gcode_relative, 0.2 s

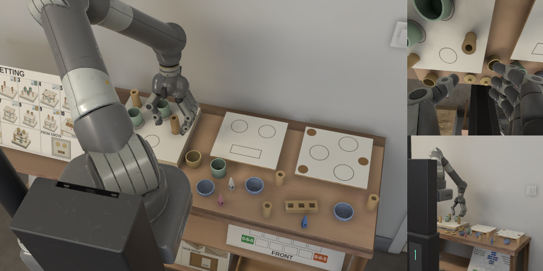R 505 86 173, -27 0 -96, -1 -100 0, 64, tips 0 -45 176, 30 43 178, 0 43 178, -30 42 178. Camera -404 -336 1302, 60 21 -77, 25 -97 -7

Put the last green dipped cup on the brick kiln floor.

G91 G1 X-15.3 Y-41.6 Z-6.5 A-0.1 B0.0 C-7.6 S64.8
